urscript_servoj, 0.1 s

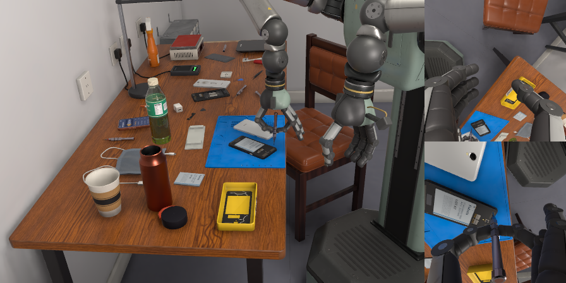R joints 114 31 -122 131 -59 0 45, 397 -117 67, 6 7 -100, -78 63 0, 5, tips 0 -13 129, 23 81 144, 0 10 131, -23 81 144. L joints 139 55 -126 125 -76 15 -26, 472 291 216, 18 0 -98, 98 -2 18, 52, tips 0 36 145, 23 -34 146, 0 -34 146, -23 -34 146. Torso joints 629. Base. Camera 1056 971 770, -33 -80 -49, -90 42 -8
servoj([1.9925, 0.5360, -2.1316, 2.2927, -1.0236, -0.0050, 0.7776]) # right
rq_move(245) # right
set_thumb([0.000, -0.013, 0.129]) # right
set_index([0.023, 0.081, 0.144]) # right
set_middle([0.000, 0.010, 0.131]) # right
set_ring([-0.023, 0.081, 0.144]) # right
servoj([2.4276, 0.9643, -2.2002, 2.1858, -1.3196, 0.2624, -0.4496]) # left
rq_move(149) # left
set_thumb([0.000, 0.036, 0.145]) # left
set_index([0.023, -0.034, 0.146]) # left
set_middle([0.000, -0.034, 0.146]) # left
set_ring([-0.023, -0.034, 0.146]) # left
set_torso([0.629])
set_base([0.000, 0.000, 0.0000])

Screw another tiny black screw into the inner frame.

servoj([2.0026, 0.5603, -2.1544, 2.2737, -0.9863, 0.0460, 0.2463]) # right
rq_move(255) # right
set_thumb([0.000, 0.008, 0.112]) # right
set_index([0.023, 0.082, 0.144]) # right
set_middle([0.000, -0.023, 0.100]) # right
set_ring([-0.023, 0.082, 0.144]) # right
servoj([2.4284, 0.9640, -2.1999, 2.1855, -1.3204, 0.2633, -0.4497]) # left
set_middle([0.000, -0.034, 0.147]) # left
set_ring([-0.023, -0.034, 0.147]) # left
